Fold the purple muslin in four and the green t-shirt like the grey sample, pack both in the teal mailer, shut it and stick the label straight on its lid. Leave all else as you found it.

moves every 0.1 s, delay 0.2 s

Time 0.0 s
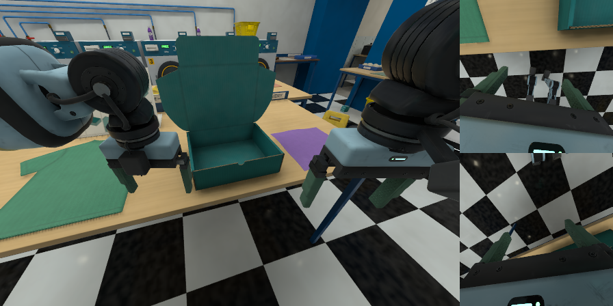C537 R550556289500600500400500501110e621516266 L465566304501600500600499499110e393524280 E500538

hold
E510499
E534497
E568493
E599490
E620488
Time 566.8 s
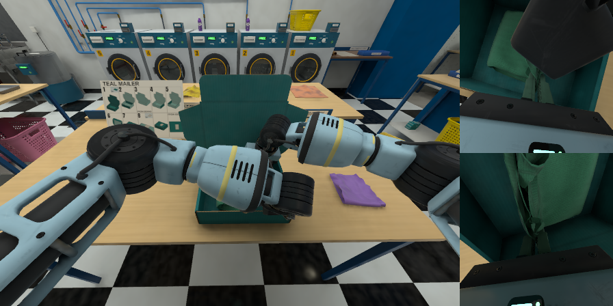C541 R526613351485596522401486496007e596553294 L524612319485586548599513508007e458547299 E500542

R504509500500501494500 L504509499500503494500
R504504500500501496500 L503504499
R507501500500500497500 L507501500500501498500
R511500500500500498500 L511500501500501498500
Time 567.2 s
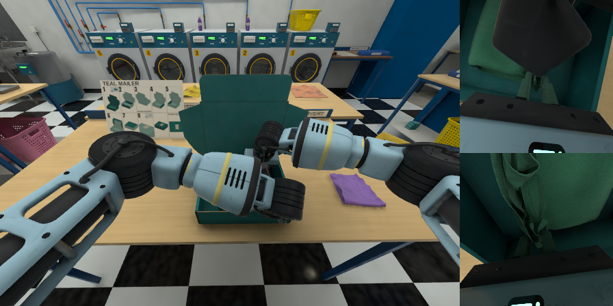C541 R529618351496597522400496499019e593554295 L527617319495588548600504503019e456551300 E500542

R513500501501501498500 L513500500500501498500
R514500501501501498500 L514500500500501498500
R514499500500500498500 L514499500500501498500
R513498500499500497500 L514498500500502498500
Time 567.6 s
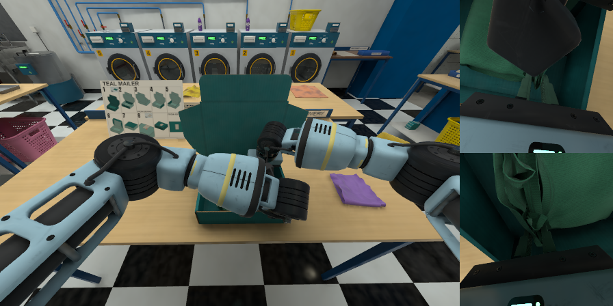C541 R534618351499597523400499499019e595553294 L532617319498588548600501501019e458551299 E500542

R510493499500501497500 L511493500500502498500
R507487499500501498500 L506487499500501498500
R503478498 L502478497
R499471496 L499471496
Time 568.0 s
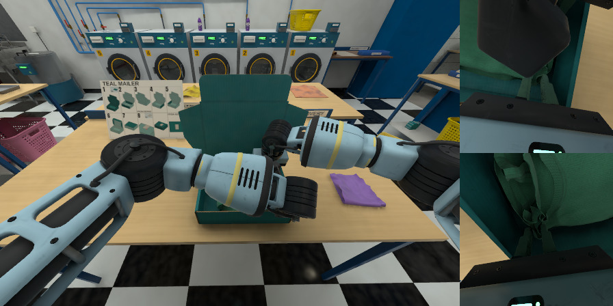C541 R539616351503597523400503500019e598552293 L537615319502588548600498499019e461551298 E500542

R494466492e501480500 L495465493
R491462490500500501500 L491463491500499501500
R488465489500499502500 L487465489500498502500
R486472489500499502500 L486472489500499502500
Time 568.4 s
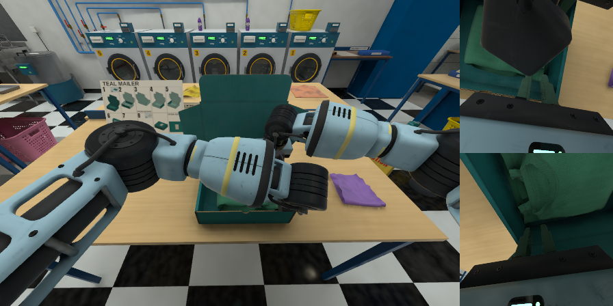C541 R537603348503597523400503500019e599545293 L536602317502588548600498499019e460545299 E500542

R491484493 L490484494
R496495498499500501500 L496495499500499501500
hold
hold
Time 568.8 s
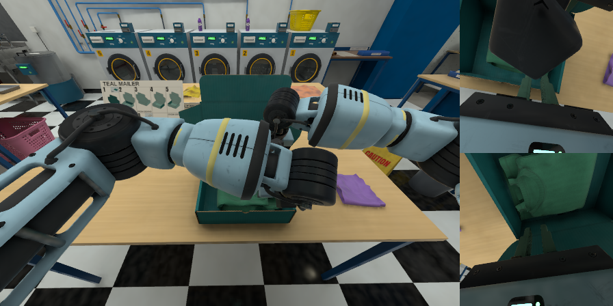C541 R533593345500597523400501499019e599540293 L531592313500588548600500500019e456537300 E500542

hold
hold
R500500499 L496499499499499499500
L492498499498497498500
R501500499500500499500 L489497499498496498500
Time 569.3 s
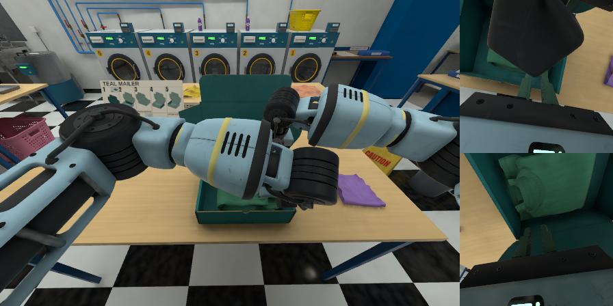C541 R533593345500598522400500500019e598540293 L531592314499588548600500501019e456537299 E500542

L488497499498496498503
R500500499 L488497498498495497500
R500500499499500500500 L488497498498495497500
R501500498 L487497499498494497500
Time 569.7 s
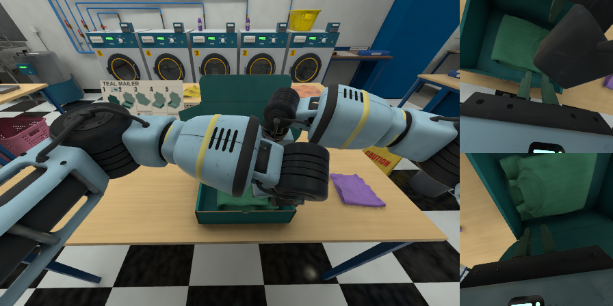C541 R533593345501598522400501500019e598540293 L526591313500589545600497507022e450537300 E500542

R501501498499500499503 L485497499497494497500
R501501498499500499500 L484496498497494497500
L483496498497493496503
R500500498499500499500 L481496498497492495500
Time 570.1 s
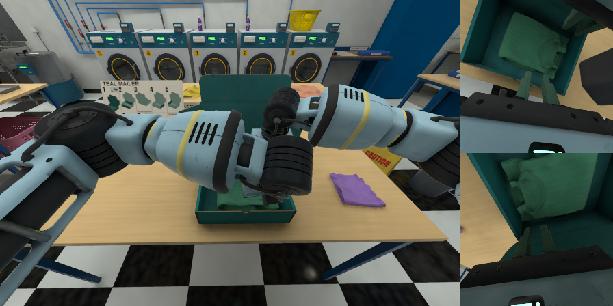C541 R533593344501598521400501500019e598540293 L521589312500590543599493515022e445538301 E500542

R500501497499500499504 L480496498496492495500
R501501497499500499500 L478495498496491495500
R501502497 L478496498496490495500
R501502497498500499500 L477496499495490495500
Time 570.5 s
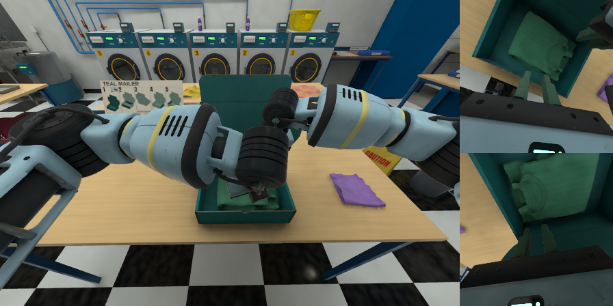C541 R533593343502598520400502499023e598540293 L513587311502592538596487526025e436538301 E500542

R501502497 L476497498495490495503
R500502497498501499500 L475498498495489494500
R501502497498501499503 L475498498495488494503
R501503497498500499500 L475499499495487494500
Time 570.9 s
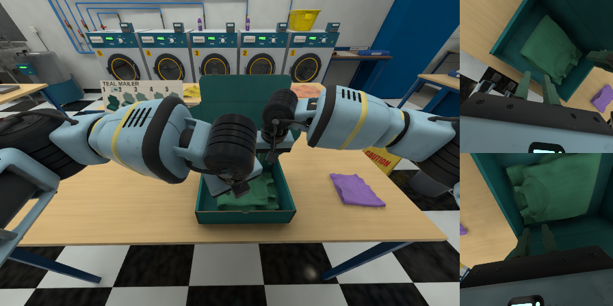C541 R534594342503598518400503499023e598540294 L503586311504595532589482541027e425540300 E500542

R501504496 L475500499494486494500
R501505496498500499500 L475500499494485494500
R501505496 L475500499494484494503
R500505496498500498500 L475501500494484494500
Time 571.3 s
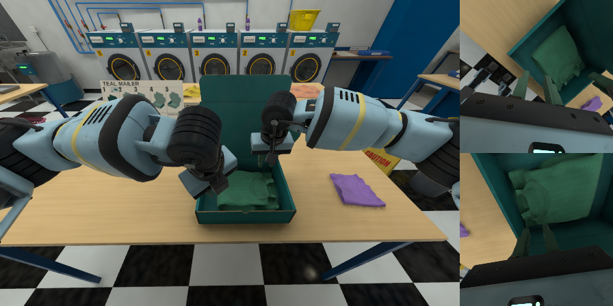C541 R534595340505599515400505500026e598540294 L492585310508596526577478559030e412543297 E500542

R501506497498500498503 L476500500494485494500
R500506497 L478500500495485494500
R501506497498500499500 L479500500495485494500
R501506497 L480500500495486495500
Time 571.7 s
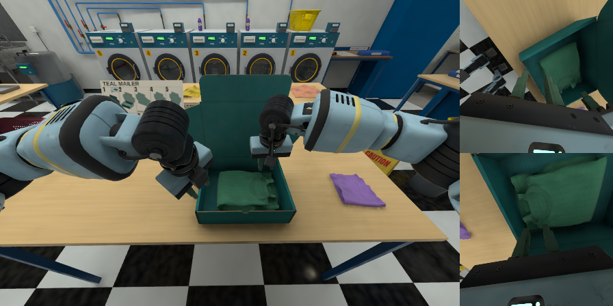C541 R535598339507599512400507500029e597541294 L481585310511597519559478577033e400546292 E500542

R500506497 L481500501495487495504
R500506496499501499500 L482500501495487495500
R500506497498501499503 L483500501495488496500
R500506497 L484500501496489496500
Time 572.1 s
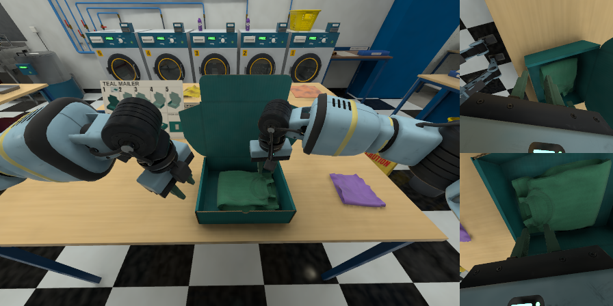C541 R535600337508599510400508499029e597542294 L472585310516598515539480590037e390548286 E500542

R501506498499500499500 L486501501496490496500
R501505498499500499500 L487500501497491496500
R500505498 L488500501497492497503
R500505498499500500500 L490500501497492497500e490498491
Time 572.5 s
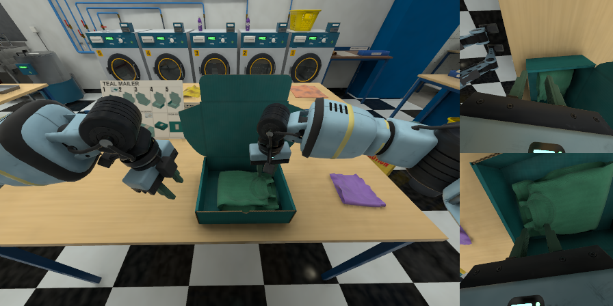C541 R535603336509599508400509500032e596543294 L465585310520597511522484596037e384549281 E500542

R500504498 L491500501497492497500
R500503498499500499500 L491500501498493498500
R500503498 L492500501498494498500
R500504499499500500500 L492500501498495498500
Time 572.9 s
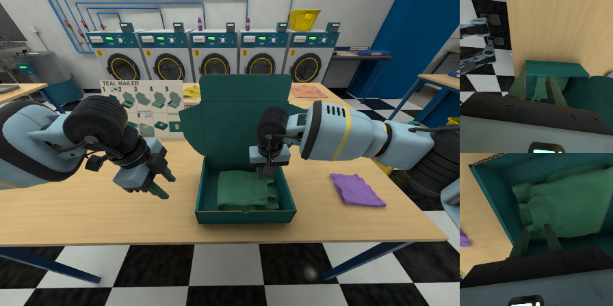C541 R535604335510599507400510500032e596544294 L461585311523597510510488599040e379549276 E500542

R500504499499500500500 L493500501498495498500
hold
L499500500
hold
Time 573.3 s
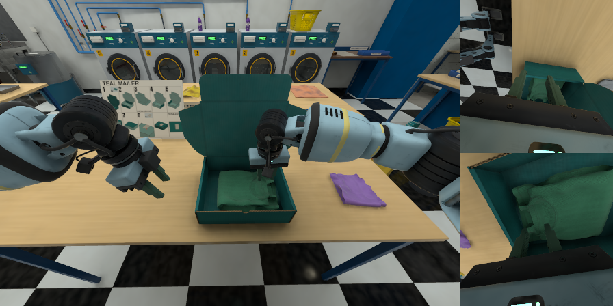C541 R535606334510599505401511500032e596545295 L457585311526596509500491600040e376549273 E500542

hold
R501503500500500501500
R502507499500500503500
R503510499500500504500
R504512499500500505500
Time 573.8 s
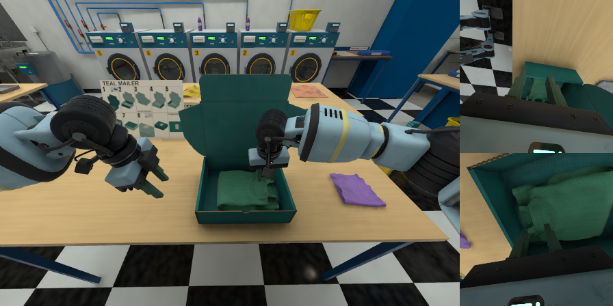C541 R535607334509599505400509500032e597546294 L457585311526596509500491600040e376549273 E500542

R503514499500499506500
R502516499500499506500e511507494
R502515499500500505500
R501514499500500504500
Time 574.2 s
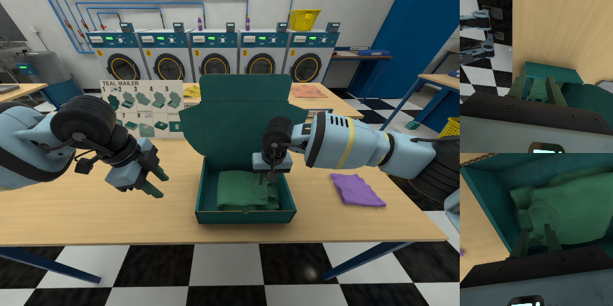C541 R536612334503600505400503499032e600549292 L457585311526596509500491600040e376549273 E500542

R500513499500500503500
R500509500500500502500
R500507500
R500505500500500501500
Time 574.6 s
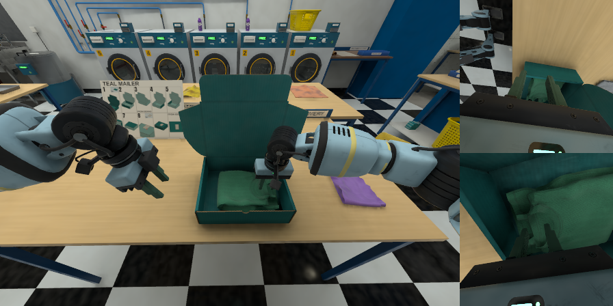C541 R537618333496600506400496499032e603552291 L457585311526596509500491600040e376549273 E500542

R500503500
R500501500
hold
hold
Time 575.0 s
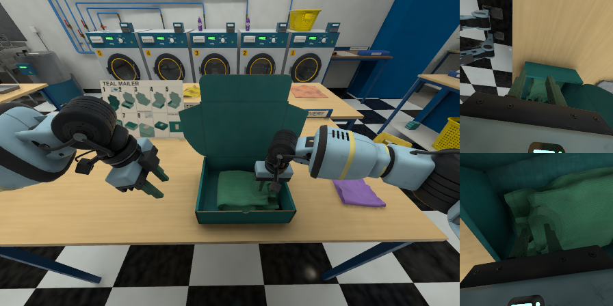C541 R537621333495600505400495499032e604554290 L457585311526596509500491600040e376549273 E500542

R500500500500500500494
hold
hold
hold
R500500500500500500492
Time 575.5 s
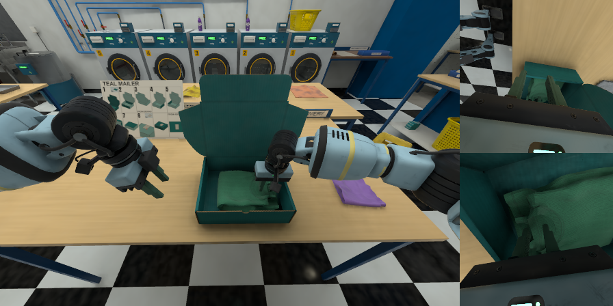C541 R537621333495600505400495499026e604554290 L457585311526596509500491600040e376549273 E500542

hold
hold
hold
R500500500500500500492
hold
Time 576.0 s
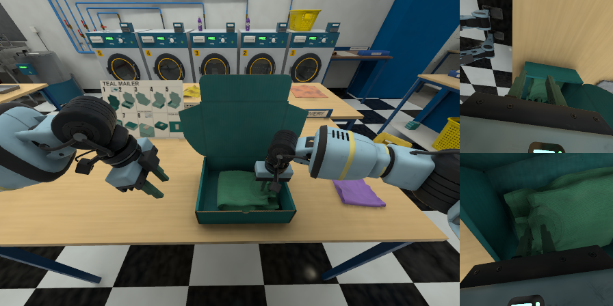C541 R537621333495600505400495499018e604554290 L457585311526596509500491600040e376549273 E500542

hold
hold
R500500500500500500490
hold
hold
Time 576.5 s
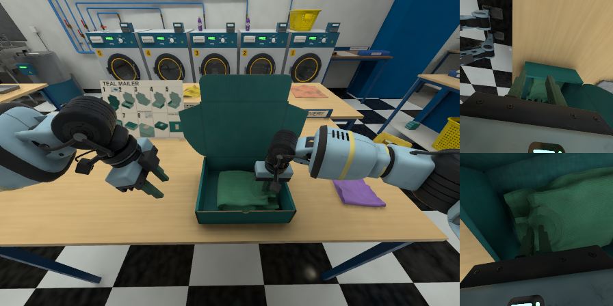C541 R537621333495600505400495499003e604554290 L457585311526596509500491600040e376549273 E500542

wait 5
R500498500500500500518
R500495500500500500536
R500495500
R500497500
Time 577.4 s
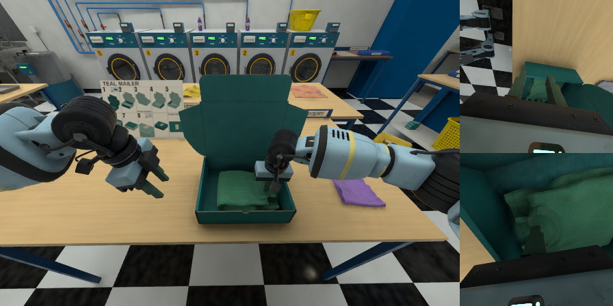C541 R537620333495600505400495499004e604554290 L457585311526596509500491600040e376549273 E500542

hold
hold
R500503500
R501507500
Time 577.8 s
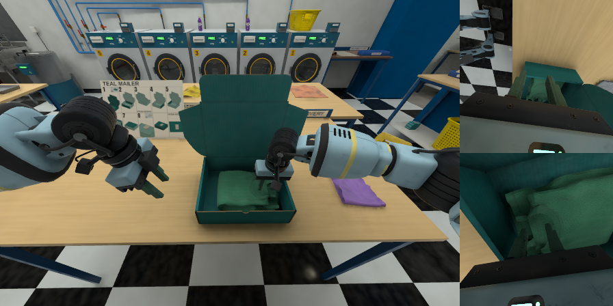C541 R537619333495600505400495499036e604553290 L457585311526596509500491600040e376549273 E500542

R501509500
R500509500
R500506500
hold
